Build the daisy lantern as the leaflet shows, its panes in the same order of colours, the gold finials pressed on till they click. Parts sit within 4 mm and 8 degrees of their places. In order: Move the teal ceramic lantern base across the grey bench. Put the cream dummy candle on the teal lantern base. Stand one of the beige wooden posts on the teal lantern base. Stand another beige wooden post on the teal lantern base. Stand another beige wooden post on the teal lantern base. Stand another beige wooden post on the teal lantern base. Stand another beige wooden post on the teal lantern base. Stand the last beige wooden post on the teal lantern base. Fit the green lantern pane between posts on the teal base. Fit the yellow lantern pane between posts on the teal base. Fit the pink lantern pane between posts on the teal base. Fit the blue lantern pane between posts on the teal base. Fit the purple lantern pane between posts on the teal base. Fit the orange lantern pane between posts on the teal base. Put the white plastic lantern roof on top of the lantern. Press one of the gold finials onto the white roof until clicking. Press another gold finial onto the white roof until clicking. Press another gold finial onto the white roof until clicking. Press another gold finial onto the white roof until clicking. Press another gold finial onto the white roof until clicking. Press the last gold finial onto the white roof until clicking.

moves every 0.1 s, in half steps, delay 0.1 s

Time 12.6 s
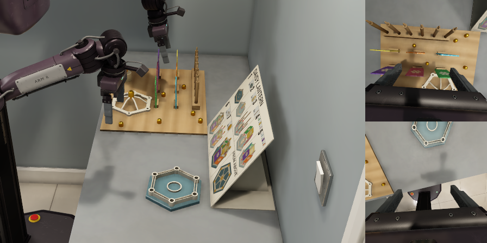C534 R465723582500600500482500402110e383695555 L501736701526597499498500400110e431627736

hold
B500500500
R496502500
R496510500e504512502 Le498510502
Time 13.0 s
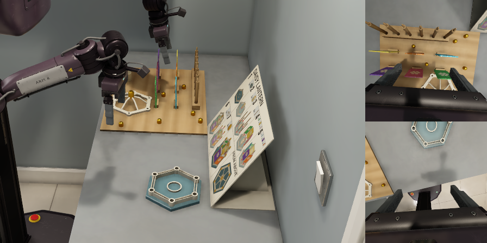C534 R465724582500600500482500402110e383695555 L501736700526597499498500400110e431627736

R496518498e504524502 Le494518502
R498524496e504530502 Le492522505
R500528496e504532502 Le490524505
R498532498e504536502 Le490528505
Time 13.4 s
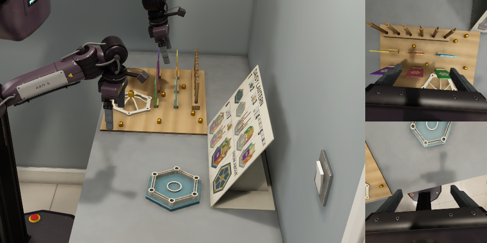C534 R465728582500600500482500402110e383700555 L501736700526597499498500400110e429630736

R498534500e504538502 Le488530505
R496536500e504540502 Le490530505
R498536498e504540502 Le490532503
R498536498e504540502 Le492534503
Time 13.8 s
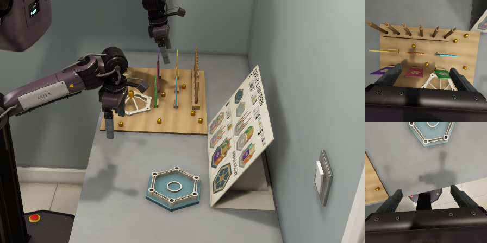C534 R465737582500600500482500402110e383708555 L501736700526597499497500400110e427636737

R498534498e504536502 Le494532502
R498530498e504532500 Le494528502
R498524498e504526500 Le496522500
R498518498e504520502 L498498498e500518500
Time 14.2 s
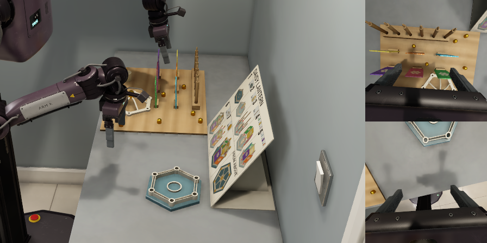C534 R465744582500600500482500402110e383716555 L501736700526597499498500400110e424643738

R498512498e504514502 L498500498e502512500
Le502506500
hold
hold
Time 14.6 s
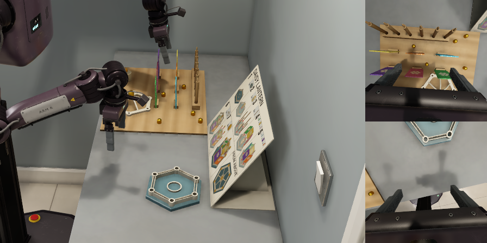C534 R465747582500600500482500402110e383719555 L501736700526597499498500400110e424646738

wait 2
E513490
E539469
E572442
E604416
